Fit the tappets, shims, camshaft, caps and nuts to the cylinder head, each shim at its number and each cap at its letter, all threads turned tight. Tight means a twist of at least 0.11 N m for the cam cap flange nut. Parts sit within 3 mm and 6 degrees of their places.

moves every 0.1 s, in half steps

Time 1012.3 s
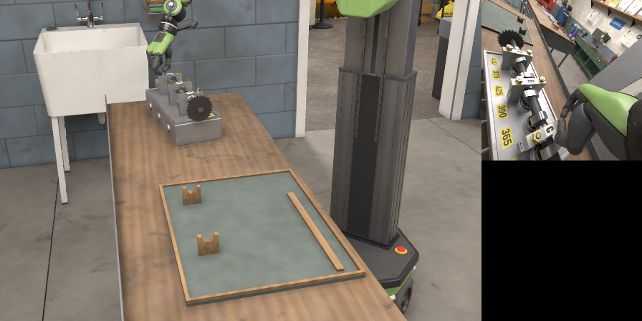C526 R430639714497600502448500414002t517535606i519559609m506545563r489543556e481539767

R496502507497512495500
R496502507497510495500
R496502507497510495500
R496502507497512495500
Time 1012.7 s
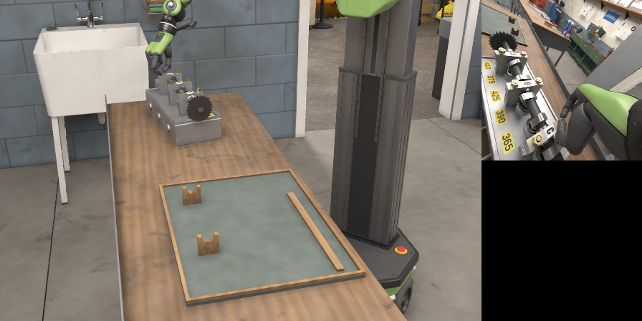C526 R430639714502600499442500418002t517535606i519559609m506545563r489543556e481539767

R496502507495512496500
R496502507495512496500
R496502507494512495500
R496502507497510495500
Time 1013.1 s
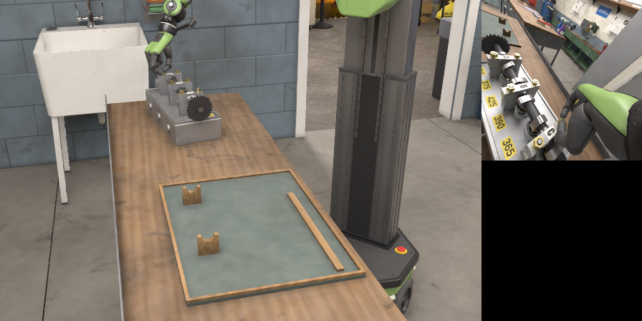C526 R430639714505600496436500423002t517535606i519559609m506545563r489543556e481539768

R496502507497510495500
R496502507495512496500
R496504507494512495500
R498504509495512496500
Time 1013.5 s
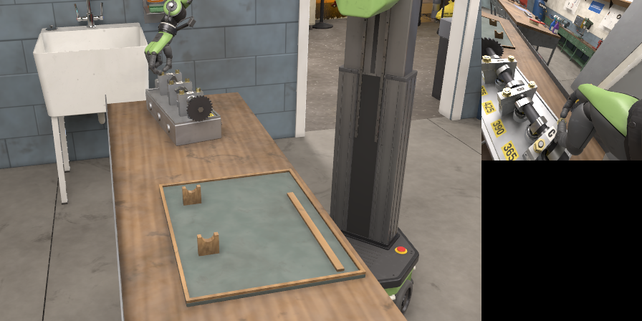C526 R430639714508599492431500427002t517535606i519559609m506545563r489543556e481540769

R498504509495512496500
R498504509495510496500
R497504510494510495500
R497504510494512495500
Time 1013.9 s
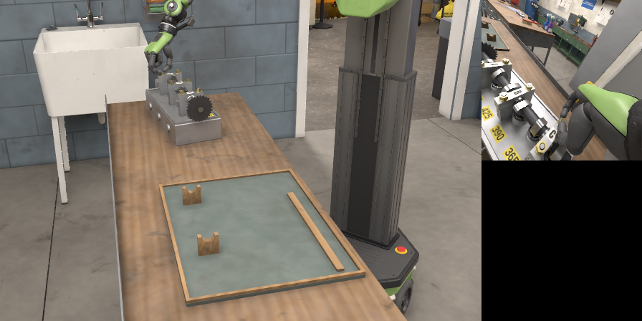C526 R430639714510599489427500432002t517535606i519559609m506545563r489543556e482540770

R497504510495512496500
R497504510495512496500
R497504510495512496500
R497504510495512496500
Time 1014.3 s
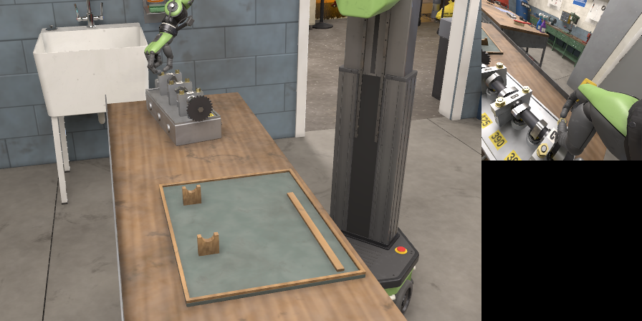C526 R430639714512598485423500437002t516535606i519559609m506545563r489543556e482541771

R497504510495512496500
R497504510494512495500
R497504510495512496500
R497504510495512496500
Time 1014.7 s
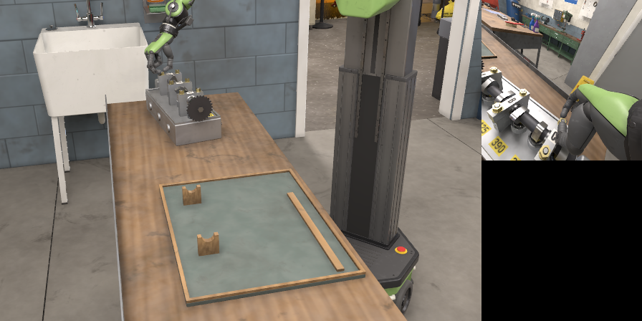C526 R430639714514597480419500442002t516535606i519559609m506545563r489543556e482542772

R497504510494512498500
R497504510493512496500t505517490
R498506511493512496500
R498506511494512495500
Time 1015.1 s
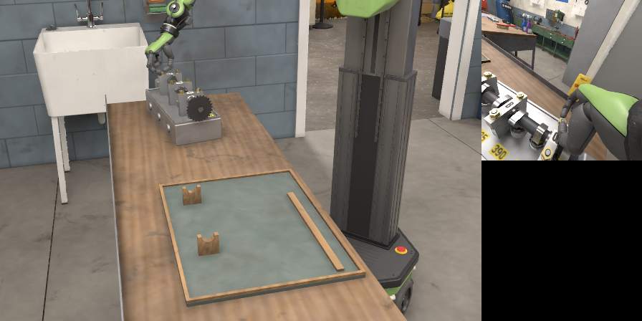C526 R430639714514596475414500449002t516535606i519559609m506545563r489543556e483543774

R498506511495510496500
R497506510497508497500
hold
hold
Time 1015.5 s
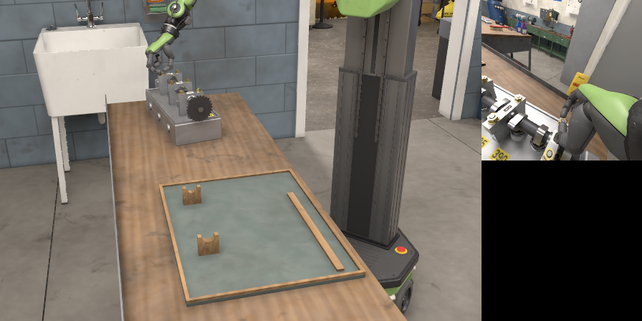C526 R430639714515595473412500453002t515535606i519559609m506545563r489543556e483543774

hold
Rt507517490
hold
hold
hold
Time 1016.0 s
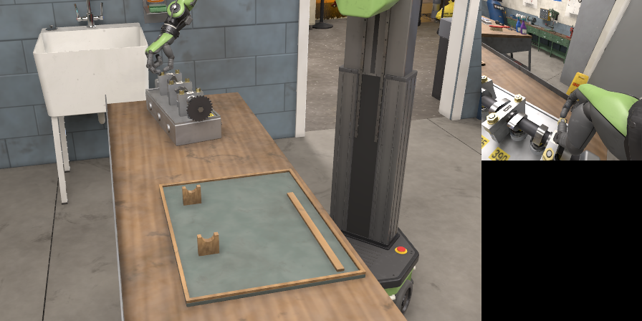C526 R430639714515595473412500453002t516535606i519559609m506545563r489543556e483543774

hold
R498504509
R499504507t505513493i502485491
Rt502505498i500494497
Rt500499500i500501500
Rt500498500i501502500
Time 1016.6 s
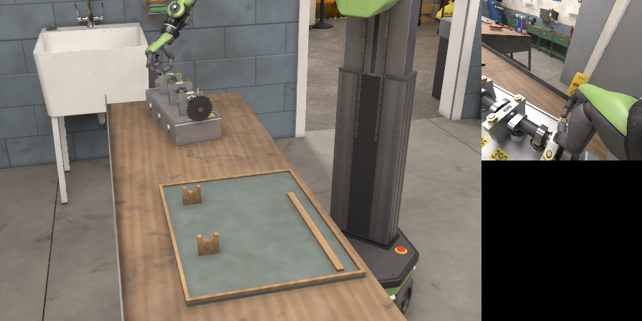C526 R430639714515595472412500453002t517535606i518560609m506545563r489543556e483543774

Rt499496500i500503500
Rt499494502i500504500
R503500497t500496501i499505499m500499505r500498504
Rt501497500m500498507r501497506
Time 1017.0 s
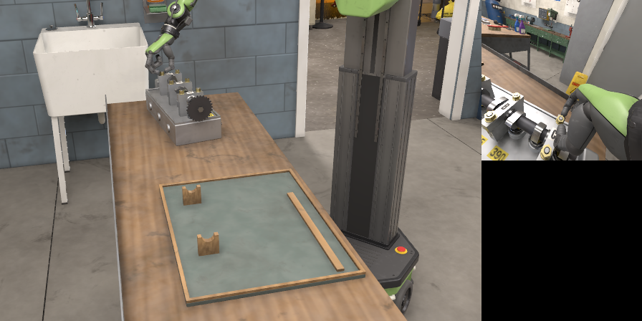C526 R430640715515595472411500453010t516530608i519564609m506544564r490543556e483543775

Ri499501499m500498508r500498507
Rm500500506r500499506
Rm500501504r500500505
Rm500501503
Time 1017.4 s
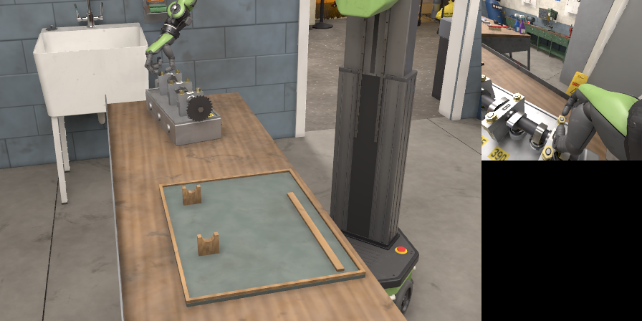C526 R430640715515595472412500453011t517529607i518565608m506543572r490541564e483543774

hold
R499500502
hold
R500498500
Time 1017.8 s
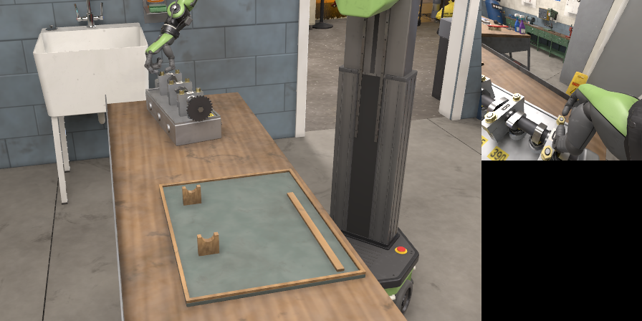C526 R430640715515595472412500453011t517528607i518565608m506543574r490541566e483543774

R501490498e502494504
R501474498e502478504
R502458501e502464504
R502446501500500500500e502456504
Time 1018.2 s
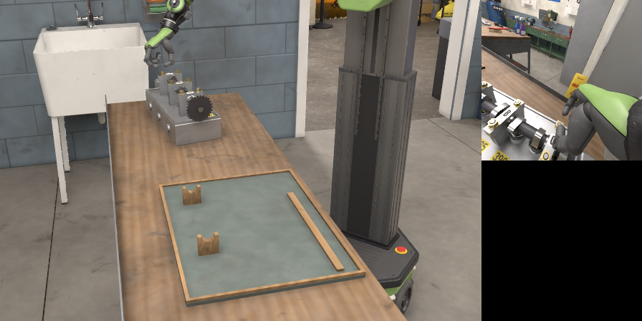C526 R430633715515595472412500453011t517528607i518565608m506543574r490541566e483539775

R502440501e502456504
R503446500e500456503
R504452501e500456500
R504460501e500456500
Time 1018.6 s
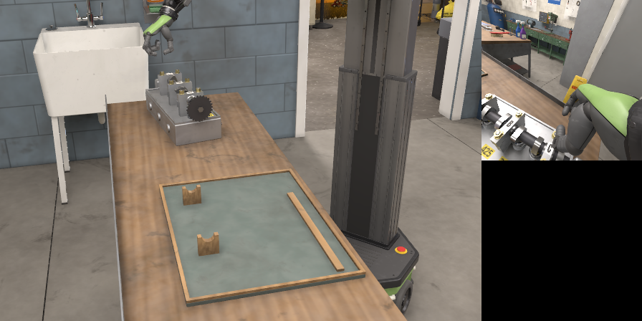C526 R430623715515595471412500453011t517528607i518565608m506543574r490541566e483529775

R503474503e500470500
hold
R500502500
hold
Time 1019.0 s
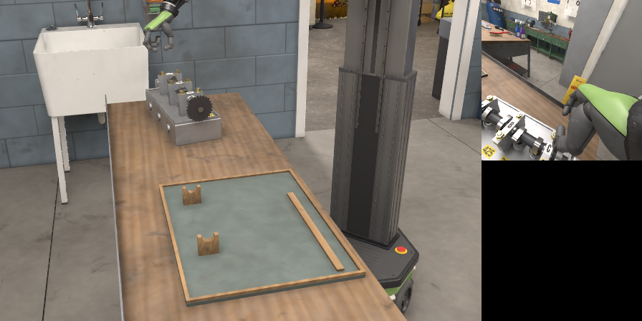C526 R430621715515595472412500453011t517528607i518565608m506543574r490541566e483525775

hold
hold
B503500506
B512500521
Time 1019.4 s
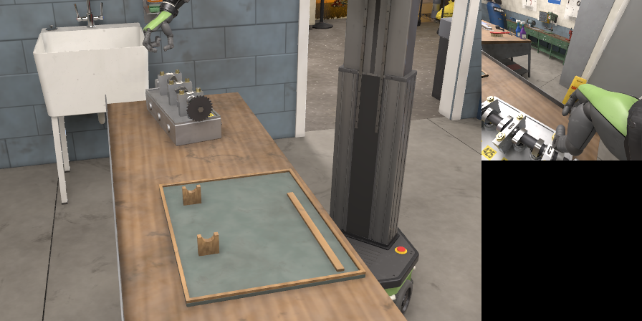C526 R430621713515595472412500452011t517528607i518565608m506543574r490541566e483525774

R500500494 B521501536
B525501542
B521501533
B511500516
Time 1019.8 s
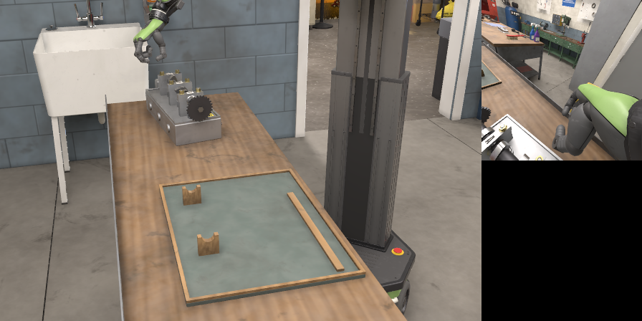C526 R428622683518595475418501443011t517528607i518565608m506543574r490541566e474524752

R504496514
hold
R504496511
hold
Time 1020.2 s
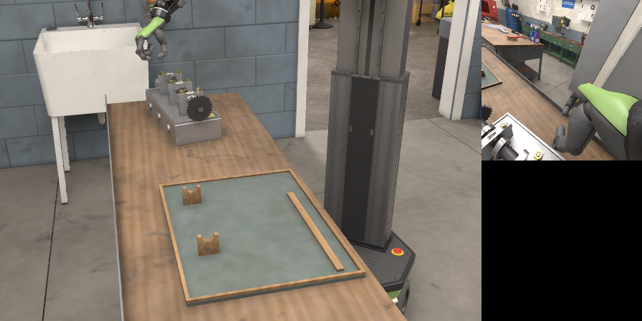C526 R429620687518595473418500443011t517528607i518565608m506543574r490541566e474525751

hold
hold
hold
hold
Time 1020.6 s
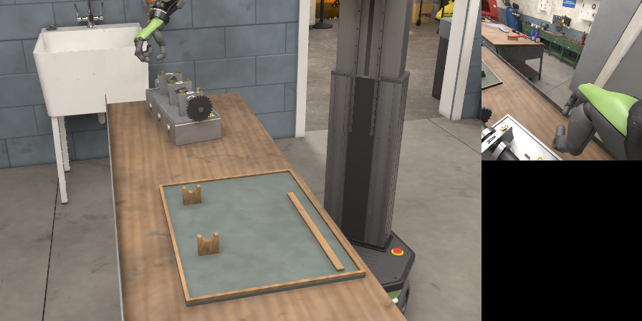C526 R428621685518595474418500443011t517528607i518565608m506543574r490541566e474525751

hold
hold
hold
R502502501502496501500
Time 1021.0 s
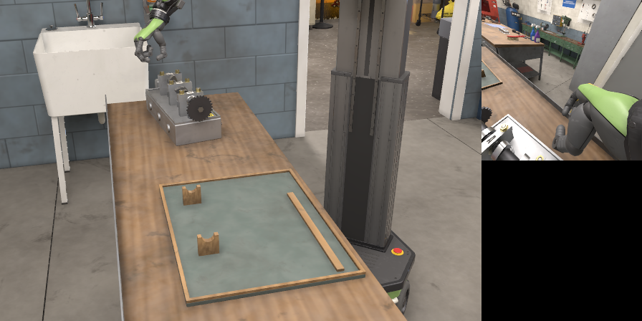C526 R428621685518595474418500443011t517528607i518565608m506543574r490541566e474525751

R502504510505490504500
R503508518506482505500
R503512521508476509500
R503514527511468512500
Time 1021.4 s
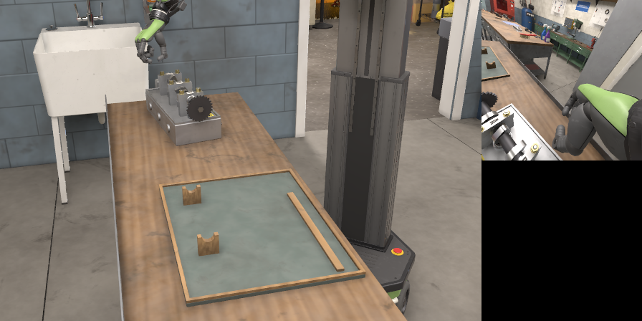C526 R429623688517597480425499434011t517528607i518565608m506543574r490541566e474526752

R504516532512460513500
R506518539513456516500
R506518542513452519500
R503518545511448520500
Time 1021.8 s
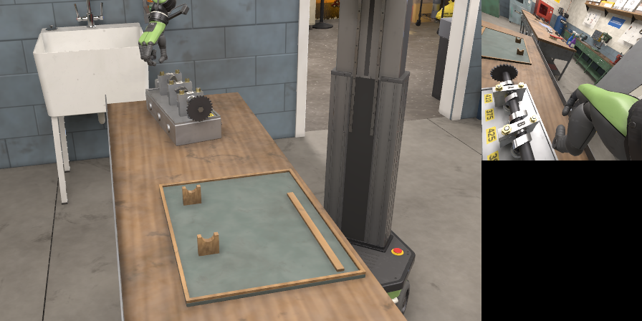C526 R429627697509599493450499413011t517528607i518565608m506543574r490541566e475528754

R503516545509446521500
R505516544506446521500
R503514542506450521500
R503512539504452520500
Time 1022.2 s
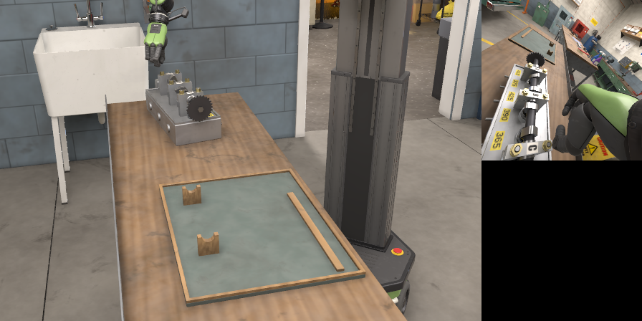C526 R429630707493600500491499400011t517528607i518565608m506543574r490541566e476531758

R504508535503458518500
R502506528500464516500
R502504523500470513500
R501504517501478508500
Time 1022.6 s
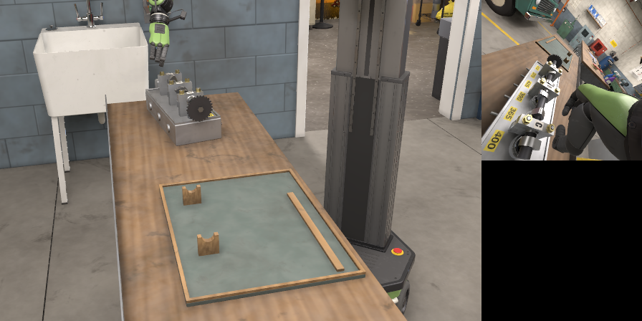C526 R429632713483598497516499401011t517528607i518565608m506543574r490541566e477534761

R501502511500486506500
R502500504500494503500
hold
hold
R500500500
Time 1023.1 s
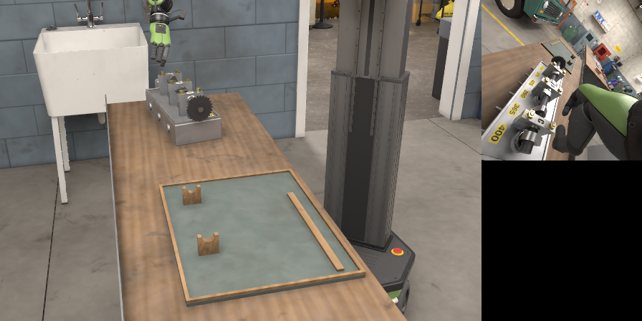C526 R429632714481598496520500402011t517528607i518565608m506543574r490541566e477534761

hold
R500506500e500506500
R500520500e500520500
R500534500e500534500
R498538499e500538500
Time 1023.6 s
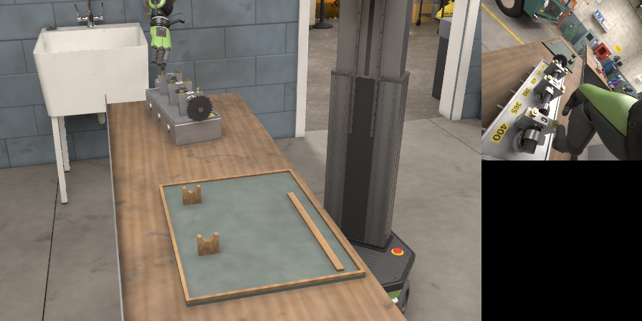C526 R430636714481598496520500402011t517528607i518565608m506543574r490541566e477538761

R498528499e498528499
hold
hold
hold
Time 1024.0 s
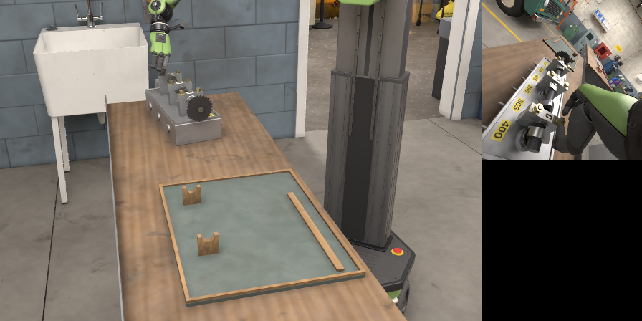C526 R429639714481598496520500402011t517528607i518565608m506543574r490541566e477541761

hold
hold
R502502501
Rt500504500i500495500
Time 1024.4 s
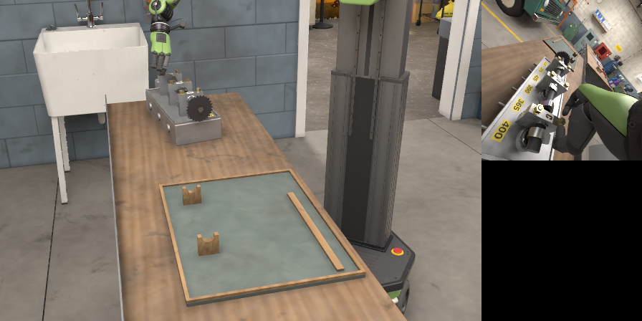C526 R429639714481598496520500402011t517528607i518565608m506543574r490541566e477541761

R502500501t501505500
Ri501494500
Ri501494500
Ri501494500
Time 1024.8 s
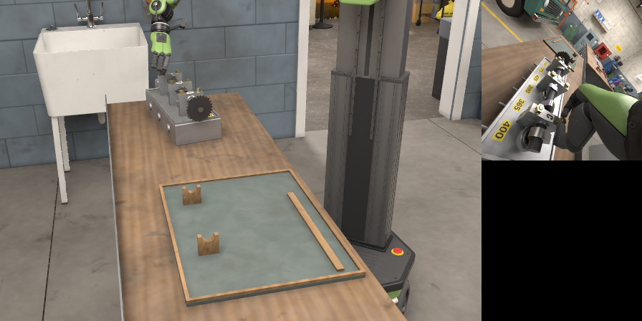C526 R429639714481598496520500402004t518533607i518560609m507543574r490541566e477541761

Rt500501499i500499499
Ri501496497
Rt501508495i502490493m500500498r500500498
Rt501514492i503484490m500500497r500500497
Rt502516491i504482488
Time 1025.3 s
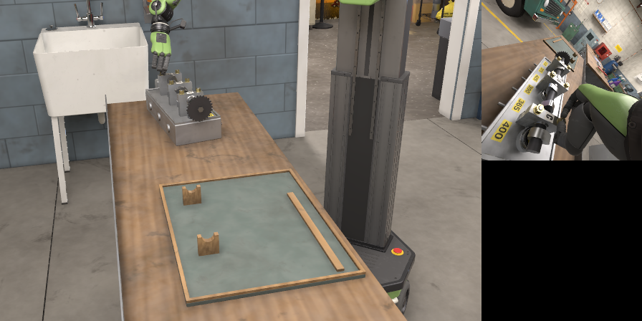C526 R429640714482598496520500402002t518534606i519558608m507544573r490541564e477541761

Rt502517491i504481488m500500497r500500497
Rm500500497r500500497
Rm500500497
Rm500500497r500500497
